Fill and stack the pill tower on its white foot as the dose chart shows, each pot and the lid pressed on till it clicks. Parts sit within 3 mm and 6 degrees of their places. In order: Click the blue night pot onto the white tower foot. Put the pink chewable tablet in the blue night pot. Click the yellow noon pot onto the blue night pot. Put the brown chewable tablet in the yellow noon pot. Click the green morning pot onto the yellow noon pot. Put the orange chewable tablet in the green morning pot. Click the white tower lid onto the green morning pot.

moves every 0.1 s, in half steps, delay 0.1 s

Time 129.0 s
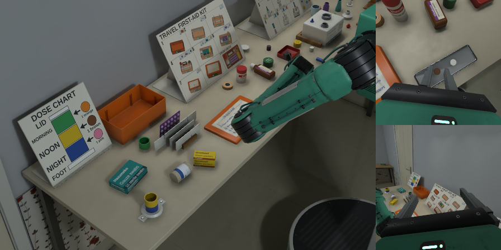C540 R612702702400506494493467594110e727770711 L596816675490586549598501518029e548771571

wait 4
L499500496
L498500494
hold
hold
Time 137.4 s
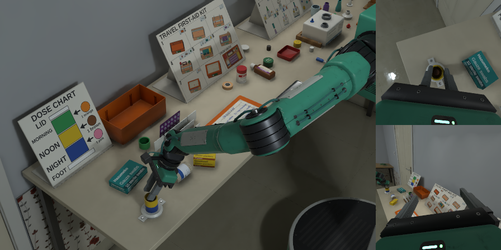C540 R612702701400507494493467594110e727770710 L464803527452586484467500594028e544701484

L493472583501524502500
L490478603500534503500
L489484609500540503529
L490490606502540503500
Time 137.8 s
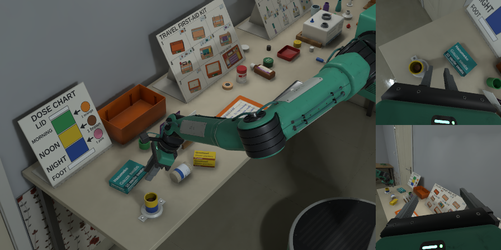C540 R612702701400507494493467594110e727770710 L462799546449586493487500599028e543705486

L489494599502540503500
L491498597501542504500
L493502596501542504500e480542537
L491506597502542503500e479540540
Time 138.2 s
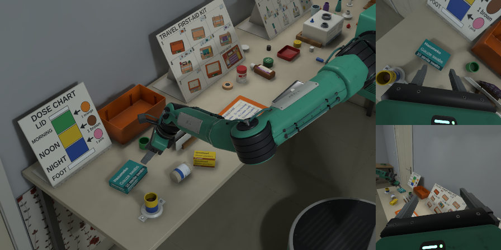C540 R612702701400507494493467594110e727770710 L460798568448585510518500598057e539715492

L492510599501540502500
L495520597501538502500
L496526594502538503500
L497530581502532503500
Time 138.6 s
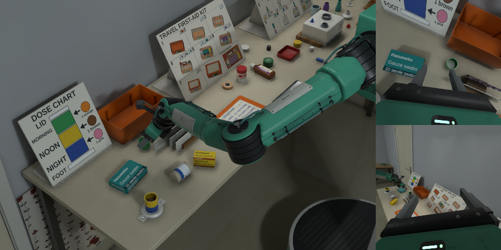C540 R612702701400507494493467594110e727770711 L457802590452584526547499588057e535725502

L498532563500524503500
L500526542500516503500
L502518523501508502500
L501512509
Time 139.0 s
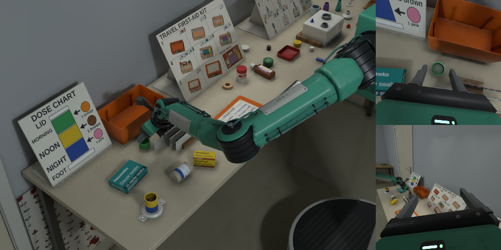C540 R612702702400507494493467594110e727770711 L456809602456583533560500580057e532733511

L502510503
L503504500
hold
hold
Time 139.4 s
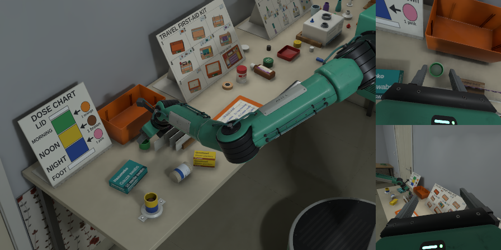C540 R612702701400507494493467594110e727770711 L456811603456583534561500579057e532735513

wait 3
L502498499
hold
hold
L502496499
hold
L502498499
L500510500
L497522500
L496528501
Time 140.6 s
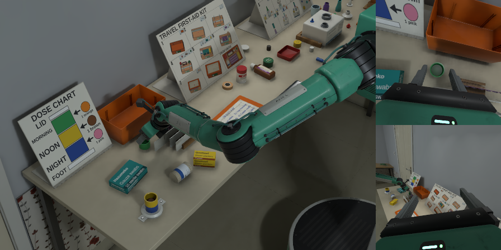C540 R612702701400507494493467594110e727770711 L456812603456583534561500579057e532735513

L496526501
L497518502
L500510503
hold
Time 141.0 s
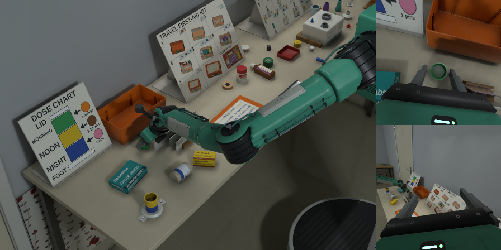C540 R612702701400507494493467594110e727770711 L455818603456583534561500579057e532738516

hold
L502498499500500500473
hold
hold
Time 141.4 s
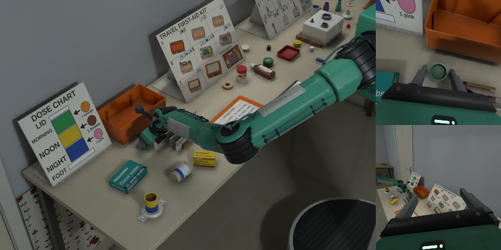C540 R612702701400507494493467594110e727770711 L455819603456583534561500579049e532739516

L502498499
hold
hold
L500484490
L494468475500498500500
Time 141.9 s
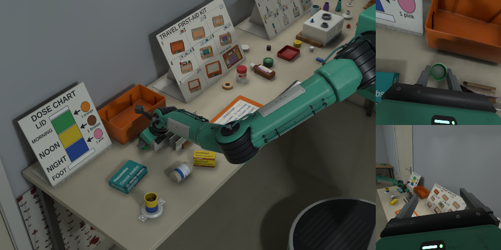C540 R612702701400507494493467594110e727770711 L455819603456583534561500579041e532739516

L490456441500488500500
L491450408500474500500
L498450388500464500500
L507454379500458500500
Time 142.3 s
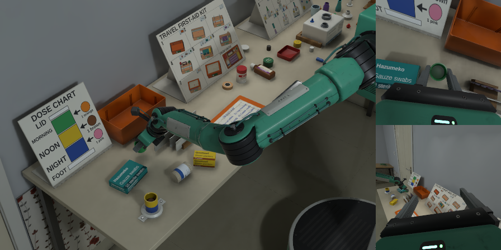C540 R612702701400507494492467594110e727770711 L452809588452583527549500587041e534731507

L514458382500456500500
L521460384500456500500
L527466387498456501500
L532470386497456500500
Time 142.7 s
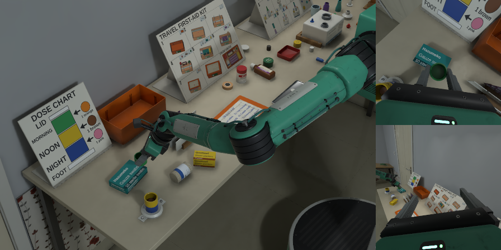C540 R612702701400507494493467594110e727770710 L455801562445583511518499598041e539717493

L541476385499456498500
L548484389500458500500
L552496404500466500500
L547506425499474498500
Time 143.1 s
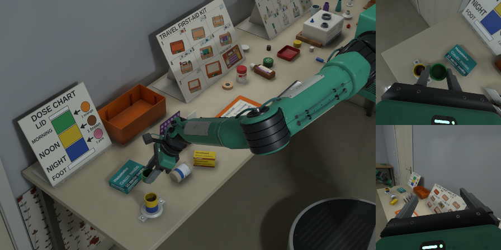C540 R612702701400507494493467594110e727770711 L464797537445583493487500599041e545700484

L537510452499482498500
L526510474500490500500
L513504488
hold
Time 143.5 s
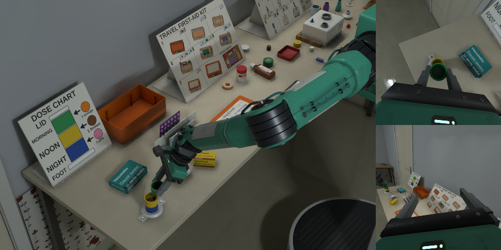C540 R612702701400507494493467594110e727770711 L471799528446583487475500597041e547693482

L503498500
L503498500
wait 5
L490500497
L477504495
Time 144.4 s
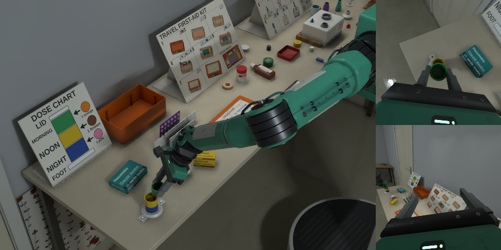C540 R612702701400507494493467594110e727770711 L471799528446583487475500597041e547693482

L474508494
L478508494
L489508495
L499508498
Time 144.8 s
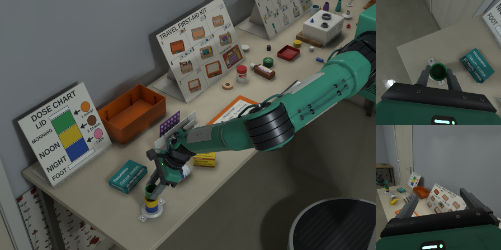C540 R612702701400507494493467594110e727770711 L465801527446583487475500597041e546696483

L502510499
L502508499
L503504500
hold
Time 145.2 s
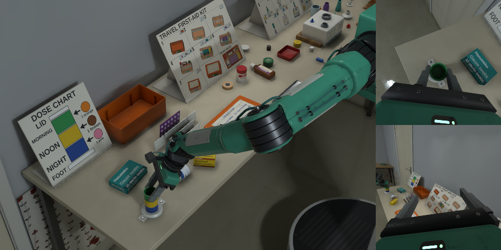C540 R612702701400507494493467594110e727770711 L465804526446583487476500597041e545698483

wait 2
L503496500
hold
L503496500500500500510
L503496500500500500508
hold
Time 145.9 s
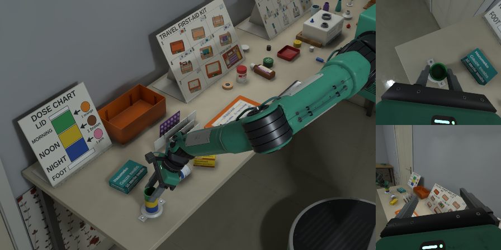C540 R612702701400507494493467594110e727770711 L465804526446583487475500597051e545698483

L502498499
L502494499
L499474498
L496456498
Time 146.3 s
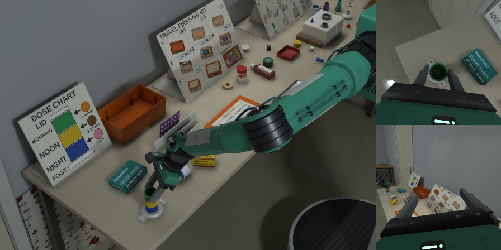C540 R612702701400507494493467594110e727770711 L465804526446583487475500597049e545698483

L499464498
hold
hold
L502498499500500500481
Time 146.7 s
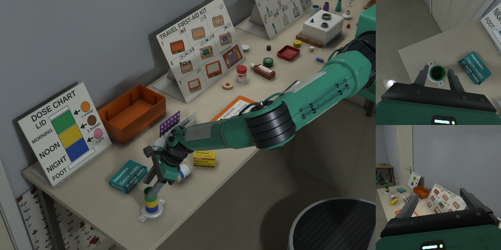C540 R612702701400507494493467594110e727770711 L464798526446583487476500597049e547694482

hold
hold
hold
L503498500
L503504500
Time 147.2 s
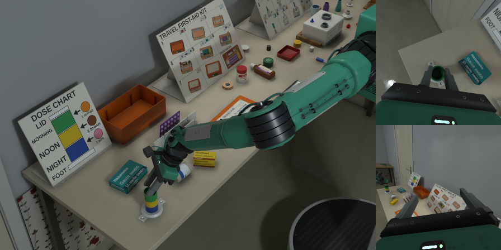C540 R612702701400507494493467594110e727770711 L464798526446583487476500597030e547694482

L503510500
L503510500
L503510500
L503512500
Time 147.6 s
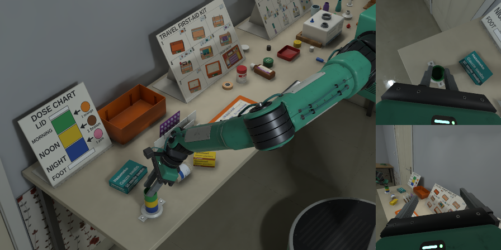C540 R612702701400507494493467594110e727770711 L464799526446583486475500597030e546695483

L503516500500500497500
L502520499
L502522499
hold
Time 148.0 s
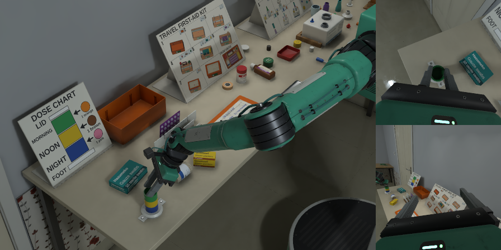C540 R613702702400506494493467594110e727770710 L464799526446583486475500597030e546696483

hold
L503518500
L503514500
L502512499
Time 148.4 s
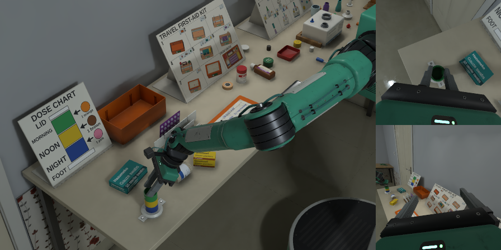C540 R613703702400506494493467594110e727770710 L464799526446583486475501597030e546696483

L502508499
L502506499502500499500
L502502499
L503500500
L503496500501500502500
